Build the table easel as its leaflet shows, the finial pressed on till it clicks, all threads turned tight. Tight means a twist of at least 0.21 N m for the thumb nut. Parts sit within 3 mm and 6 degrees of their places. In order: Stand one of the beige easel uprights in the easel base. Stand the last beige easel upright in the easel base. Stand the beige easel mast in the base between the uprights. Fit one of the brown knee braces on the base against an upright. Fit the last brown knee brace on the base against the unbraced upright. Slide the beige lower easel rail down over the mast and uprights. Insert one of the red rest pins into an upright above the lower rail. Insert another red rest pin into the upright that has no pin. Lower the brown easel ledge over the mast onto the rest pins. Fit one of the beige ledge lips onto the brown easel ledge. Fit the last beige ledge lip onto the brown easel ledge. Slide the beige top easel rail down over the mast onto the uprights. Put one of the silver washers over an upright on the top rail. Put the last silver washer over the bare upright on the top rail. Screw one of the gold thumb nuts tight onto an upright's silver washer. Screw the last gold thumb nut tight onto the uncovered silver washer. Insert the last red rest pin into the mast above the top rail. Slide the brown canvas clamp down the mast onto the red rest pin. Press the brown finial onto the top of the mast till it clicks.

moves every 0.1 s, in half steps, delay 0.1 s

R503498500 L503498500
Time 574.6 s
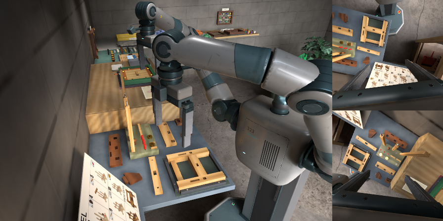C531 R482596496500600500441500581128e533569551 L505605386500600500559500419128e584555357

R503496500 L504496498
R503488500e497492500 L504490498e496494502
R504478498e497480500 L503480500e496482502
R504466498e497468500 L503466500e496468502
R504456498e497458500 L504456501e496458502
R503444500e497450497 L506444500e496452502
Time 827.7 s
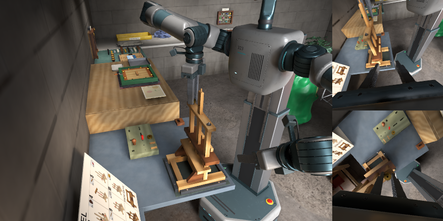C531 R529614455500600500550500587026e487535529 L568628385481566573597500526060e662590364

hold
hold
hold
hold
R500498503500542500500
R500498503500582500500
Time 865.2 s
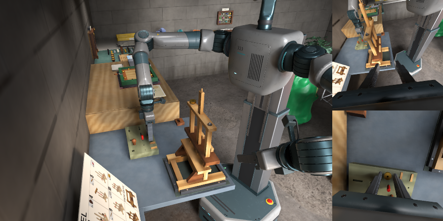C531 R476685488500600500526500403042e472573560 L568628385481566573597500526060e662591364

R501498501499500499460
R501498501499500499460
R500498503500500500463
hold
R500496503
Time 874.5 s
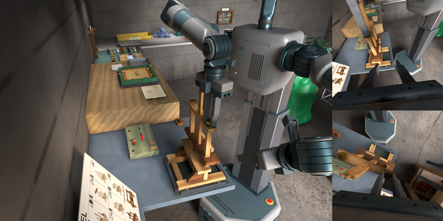C531 R540614414499600500535500406026e514531495 L568628385481566573597500526060e662590364

R500500503499628499500
R502500504500628500500
R502500504500628500500
R502500504500622500500
R500500503500588500500
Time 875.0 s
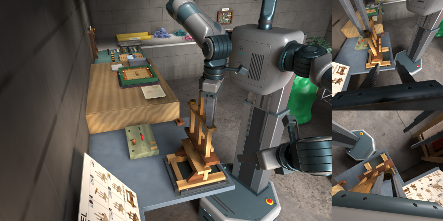C531 R540614414499600500446499416026e520523495 L568628385481566573597500526060e662590364

hold
hold
R500500503500504500500
hold
hold
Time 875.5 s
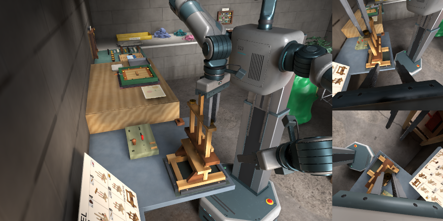C531 R540614414499600500429499429026e522521494 L568628385481566573597500526060e662590364

R502500504500454500511
R502500504500408500500
R499500504500372500500
R499498504501362501500
R499498504501360501500
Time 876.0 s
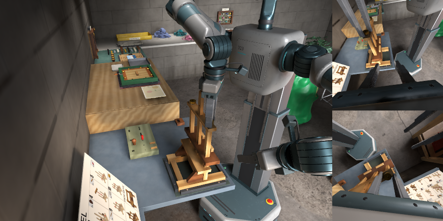C531 R540615414499600500482500402037e517527495 L568628385481566573597500526060e662590364

R502498504500360500500
R502498504500358500500
R500498503500358500500
R500498503501358501500e484538493
R500498503500360500500
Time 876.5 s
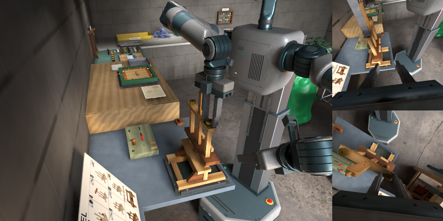C531 R540615414499600500575500434037e511536494 L568628385481566573597500526060e662590364

R500498503500360500500
R502498504500358500500
R500498503500358500500
R502498504501358501500
R502498504501360501500
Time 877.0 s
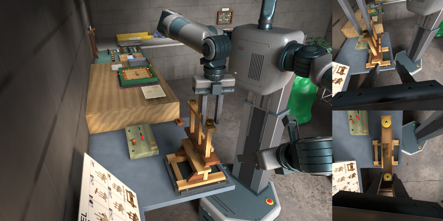C531 R540614414499600500596501530037e508543494 L568628385481566573597500526060e662590364

R502498504500360500500
R502498504500358500500e496526493
R502498504500358500500
R500498503501358501500
R500498503501358501500
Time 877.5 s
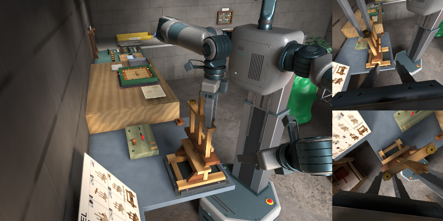C531 R540614414499600499524501597037e506548493 L568628385481566573597500526060e662590364

R500500503501358501500
R500498503500360500500
R502498504500360500500
R502498504501360501500
R502498504501358501500
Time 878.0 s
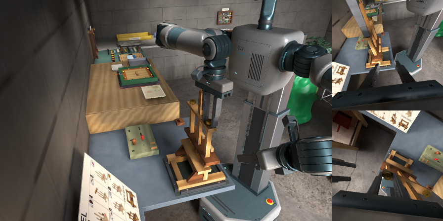C531 R540614414499600499430500571037e505553492 L568628385481566573597500526060e662590364

R502498504501358501500
R500498503500358500500
R500498503500366500500
R500498503500404500500
hold
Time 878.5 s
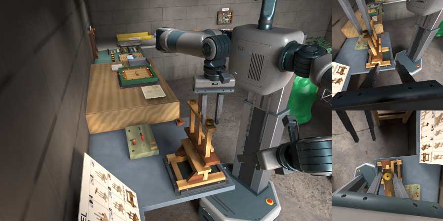C531 R540614414500600500401500483037e505557492 L568628385481566573597500526060e662590364

R502498504
R502498504499494501463
hold
hold
hold
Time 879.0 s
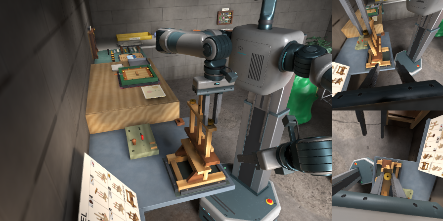C531 R540614414499600499403499475026e505557492 L568628385481566573597500526060e662590364

R500498503500508500500
R500498503500546500500e506490497
R500498503500590500500
R502498504500624500500
R502498504500636500500
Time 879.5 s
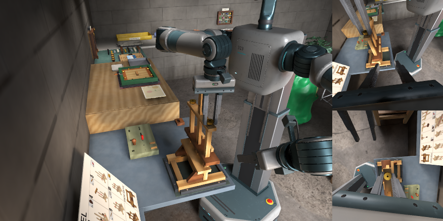C531 R540615414499600499401500515026e505555492 L568628385481566573597500526060e662590364

R502498504500640500500
R500498503499640499500
R500498503499642499500
R499498504499642499500
R502498504500642500500
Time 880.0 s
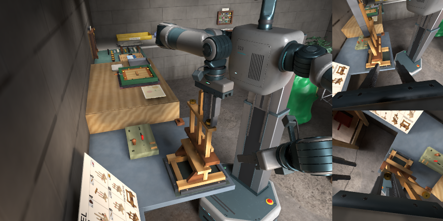C531 R540615414499600499461500592026e505552493 L568628385481566573597500526060e662590364

R502498504500642500500e510474501
R502498504499642499500
R502498504499642499500
R502498504499640499500
R502498504499640499500
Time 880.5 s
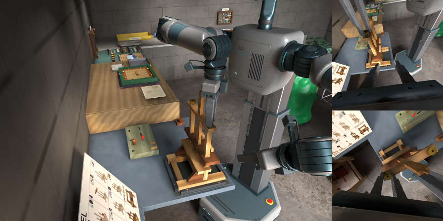C531 R540615414499600499559501581026e507546493 L568628385481566573597500526060e662590364

R502498504499640499500
R502498504499642499500
R502498504499642499500
R500498503499642499500e517468500
R500498503499642499500
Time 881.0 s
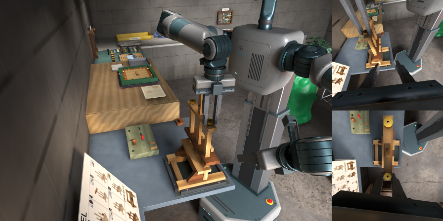C531 R540615414499600499600501492026e509540494 L568628385481566573597500526060e662590364

R500498503499642499500
R502496504499642499500
R502496504499640499500
R500496503499640499500
R500496503499642499500
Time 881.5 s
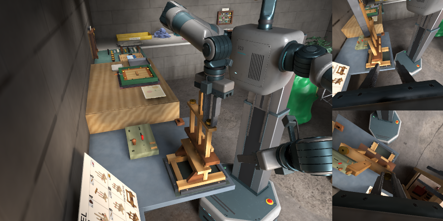C531 R540615414499600500545500411026e513533495 L568628385481566573597500526060e662590364

R500496503499642499500
R502496504497642500500
R502496504499640501500
R502496504500634500500
R500496503500596500500
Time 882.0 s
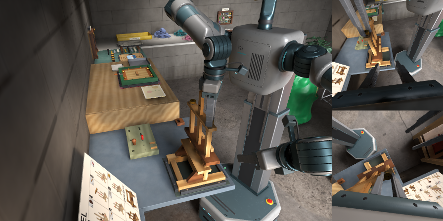C531 R540615414499600500448499415026e519525495 L568628385481566573597500526060e662590364

R500496503500552500500
hold
hold
hold
hold
hold
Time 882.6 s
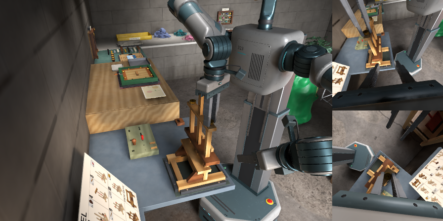C531 R540615414499600500430499429026e521523495 L568628385481566573597500526060e662590364

hold
R500494506
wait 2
R502494504500456500511
R502494504500410500500
R502498504501374501500
R500500503501362501500
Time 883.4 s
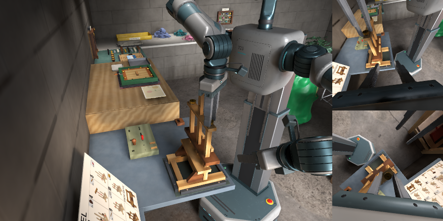C531 R540614415499600500463499407037e517526495 L568628385481566573597500526060e662590364

R500500503500360500500e474542495
R502498504500358500500
R502498504500358500500
R502498504501358501500
R499498504501360501500
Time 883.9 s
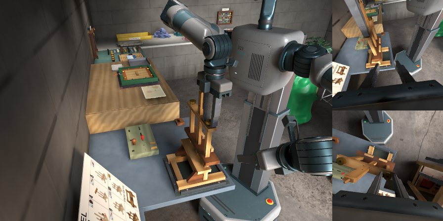C531 R540614415499600500561500420037e512534495 L568628385481566573597500526060e662590364

R499498504501360501500
R500498503500358500500
R502500504500358500500
R502498504500358500500
R502498504500358500500
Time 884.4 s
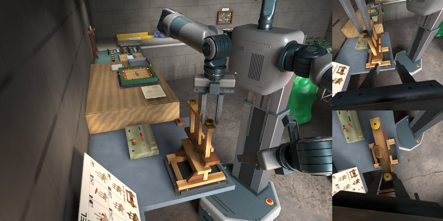C531 R540614415499600499599501510037e508542494 L568628385481566573597500526060e662590364

R500498503501358501500e494530492
R502498504501358501500
R500498503501358501500
R502500504501358501500
R500498503500360500500
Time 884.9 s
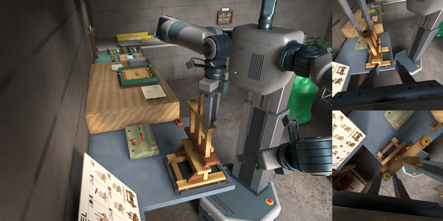C531 R540614415499600499542501591037e506547493 L568628385481566573597500526060e662590364

R502498504500360500500
R500498503501360501500
R502498504501358501500
R502498504501358501500
R502498504501358501500
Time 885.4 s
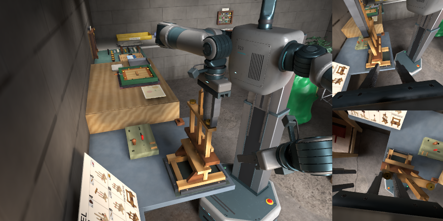C531 R540614415499600499445500583037e505553493 L568628385481566573597500526060e662590364

R500498503501358501500
R500498503501358501500
R500498503501358501500e504514493
R502498504501366501500
R502500504500404500500
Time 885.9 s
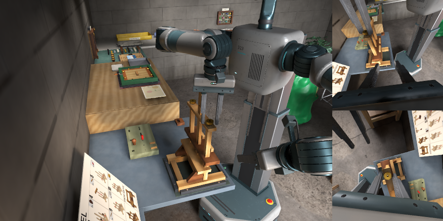C531 R540614415499600500400499496037e505556492 L568628385481566573597500526060e662590364

R502498504500448500500
hold
R500498503500496500463
hold
hold
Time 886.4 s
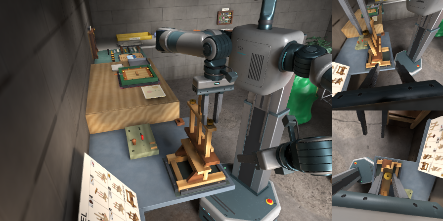C531 R540614415499600500404499474026e505557492 L568628385481566573597500526060e662590364

R502498504
R502498504500508500500
R502498504500546500500
R502498504500588500500
R502498504499622499500
R502498504499636499500
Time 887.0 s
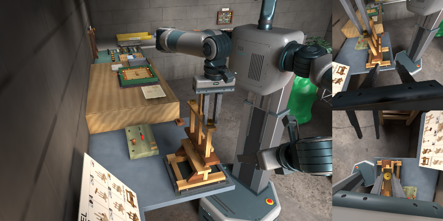C531 R540614415499600500400499504026e505556492 L568628385481566573597500526060e662590364

R500498503499640499500
R500498503499640499500
R500498503499642499500e507478498
R500498503499642499500
R502498504499642499500
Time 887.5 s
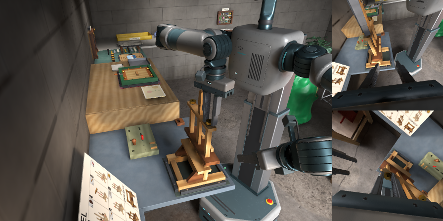C531 R540614414499600500450500587026e505552493 L568628385481566573597500526060e662590364

R502498504500642500500
R502498504500642500500
R500498503499640499500
R500498506499640499500
R500498506499640499500
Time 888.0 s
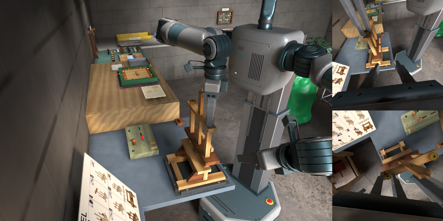C531 R540614414499600499548501588026e506547493 L568628385481566573597500526060e662590364

R500498506500642500500
R502498504500642500500e517470497
R500496503500642500500
R502496504499642499500
R502496504499642499500
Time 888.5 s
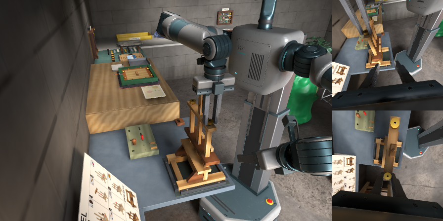C531 R540614415499600500600501504026e509541494 L568628385481566573597500526060e662590364

R502496504497642500500
R500496503500640500500
R500496503500640500500
R500496503500642500500
R500496503499642501500e530462498
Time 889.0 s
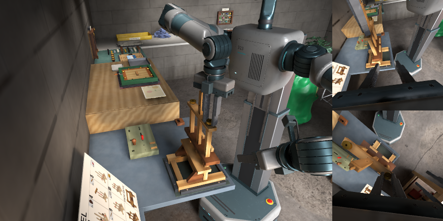C531 R540614415500600500556500417026e512534495 L568628385481566573597500526060e662590364

R502496504499642501500
R502496504500642500500
R502496504499642499500
R500496503499634499500
R500496503500596500500
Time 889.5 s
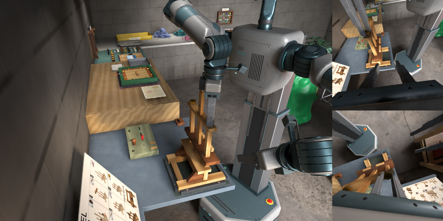C531 R540614415499600499458499409026e518525495 L568628385481566573597500526060e662590364

R500496503500552500500
hold
hold
hold
hold
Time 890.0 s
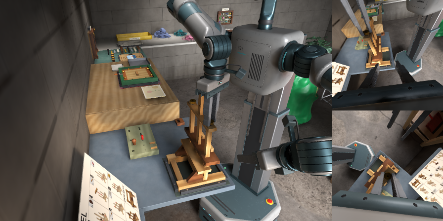C531 R540614415499600500431499428026e520523495 L568628385481566573597500526060e662590364

R503496503500454500511
R503496503500408500500
R502496504500374500500
R499498504501362501500
R499500504501360501500
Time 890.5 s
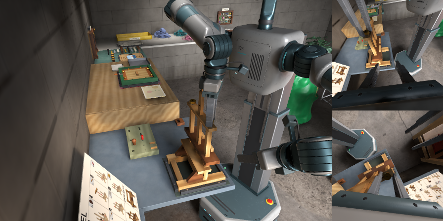C531 R540614415499600500484500401037e515529495 L568628385481566573597500526060e662590364

R500500503501358501500
R500498503500358500500e480538495
R502498504500358500500
R500498506500360500500
R502498504500360500500
